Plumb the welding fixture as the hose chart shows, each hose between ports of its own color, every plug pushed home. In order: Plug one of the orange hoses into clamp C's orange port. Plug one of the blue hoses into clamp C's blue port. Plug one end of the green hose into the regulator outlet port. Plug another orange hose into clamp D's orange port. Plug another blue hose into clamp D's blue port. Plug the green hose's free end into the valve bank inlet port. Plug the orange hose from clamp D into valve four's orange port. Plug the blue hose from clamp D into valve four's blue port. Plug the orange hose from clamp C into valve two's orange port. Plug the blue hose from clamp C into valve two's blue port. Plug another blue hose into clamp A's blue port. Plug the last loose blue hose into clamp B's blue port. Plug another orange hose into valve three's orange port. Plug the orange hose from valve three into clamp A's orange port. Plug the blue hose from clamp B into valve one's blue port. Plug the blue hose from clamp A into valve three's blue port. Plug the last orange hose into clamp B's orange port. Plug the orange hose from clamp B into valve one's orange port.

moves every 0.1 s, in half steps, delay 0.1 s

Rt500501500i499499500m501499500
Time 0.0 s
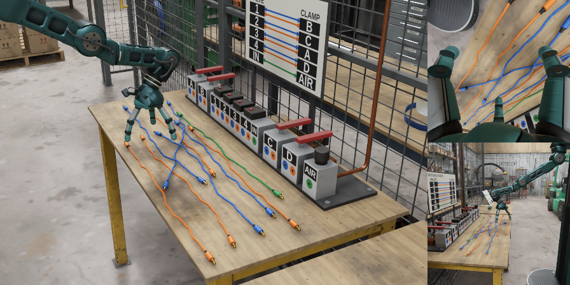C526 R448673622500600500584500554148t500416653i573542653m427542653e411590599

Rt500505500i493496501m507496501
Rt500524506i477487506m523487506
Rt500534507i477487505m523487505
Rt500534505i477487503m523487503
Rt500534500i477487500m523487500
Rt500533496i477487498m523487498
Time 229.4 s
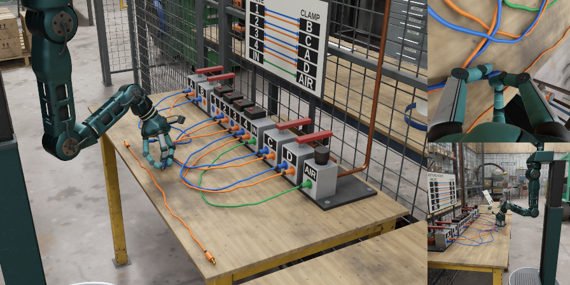C526 R459693605524584451440474425018t500478653i490494634m483510652e390659574

Rm500500501
R497504497
R496488501
R493468510
R487450532t500500501
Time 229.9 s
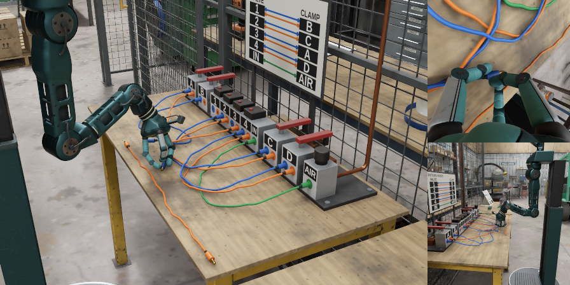C526 R458692604523584451440473425020t500476654i490494634m483510653e391659574

R478448546
R478474548
R483506537
R490518520
R498514506
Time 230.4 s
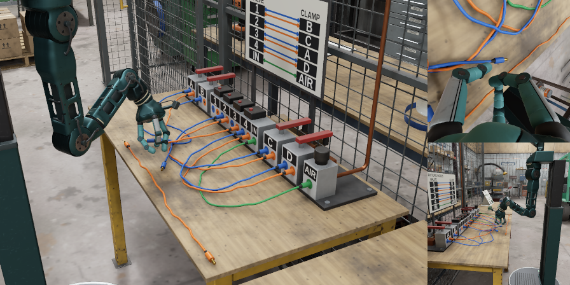C526 R453685614523584450440473425020t500476655i490494634m483510653e396659580

hold
hold
hold
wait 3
Rt500510499m505497500
Rt500509498
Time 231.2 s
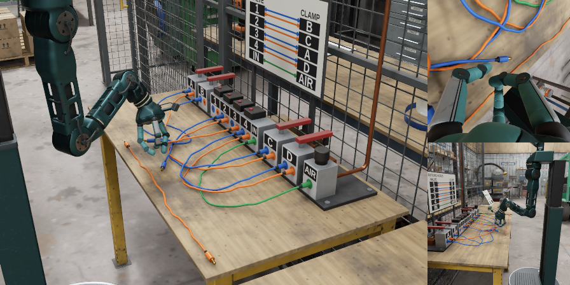C526 R453686615523584451440473425020t500476655i490494634m483510653e396659580

Rt500508498
hold
hold
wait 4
R505502497499504502500
R510504493499508504500
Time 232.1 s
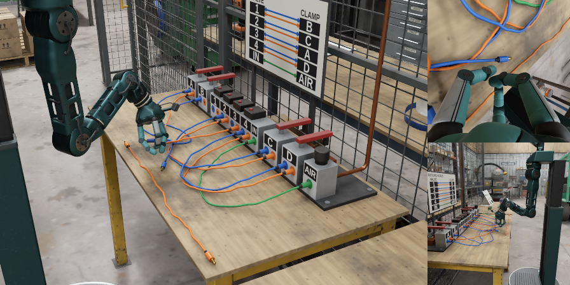C526 R453686615523584451440473425009t500486653i490494634m488507653e396659580

R514506489498510508500
R515508490497512510500
R516512488497514510500
R516516488498514508500
R515524490498512508500
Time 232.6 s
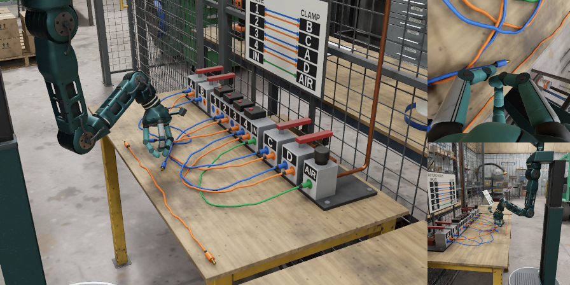C526 R456688612512584447435467432009t500486653i490494634m488507653e399659583

R512530493498510506500
R507528496499506504500
R503518497
R501510498t500498501
Rt500495502m500500499
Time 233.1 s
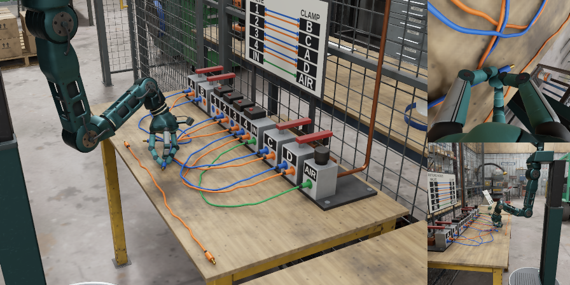C526 R459694611504584445431463438008t500489651i490494634m488507653e401658585

Rt500492503
Rt500490503
Rt500503501m509495497
Rt500519491m518490488
Rm517490489
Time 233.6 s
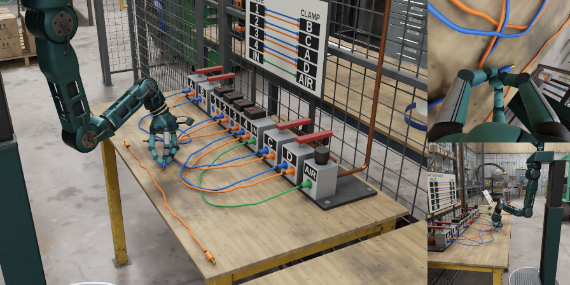C526 R459694611505584446431463438006t500490651i490494634m489507652e401659585

Rt500516491
Rt500514492
hold
hold
Rm516492489
Rm516492489
